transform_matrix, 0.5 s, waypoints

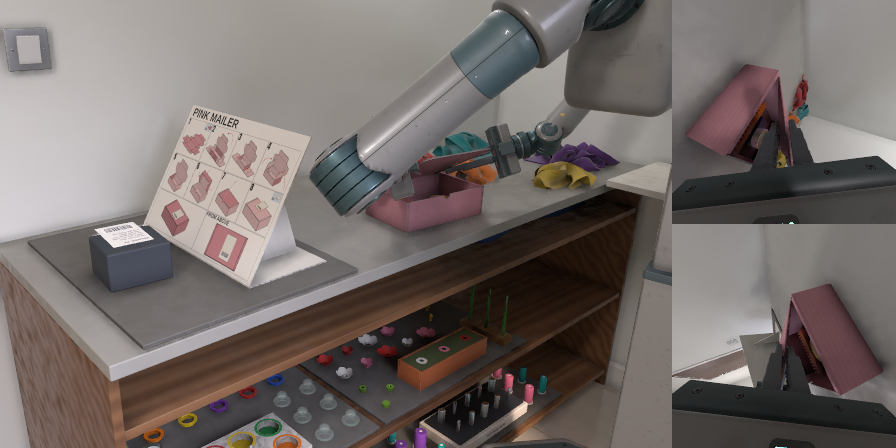R 479 -190 954, 69 67 -27, -47 13 -87, 8. L 520 -44 955, 37 -86 -36, 46 -17 87, 19. Base. Camera -246 1227 1381, 57 -74 -35, -79 -61 2
right matrix: 0.548 -0.472 0.690 0.479 -0.730 0.133 0.671 -0.190 -0.409 -0.871 -0.272 0.954; gripper: 0.008
left matrix: 0.805 0.464 0.371 0.520 0.490 -0.167 -0.855 -0.044 -0.335 0.870 -0.362 0.955; gripper: 0.019
base: 0.000 0.000 0.000

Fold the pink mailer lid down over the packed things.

right matrix: 0.554 -0.462 0.692 0.478 -0.726 0.138 0.673 -0.190 -0.406 -0.876 -0.259 0.952; gripper: 0.000
left matrix: 0.805 0.459 0.375 0.495 0.491 -0.162 -0.856 0.016 -0.332 0.873 -0.356 0.976
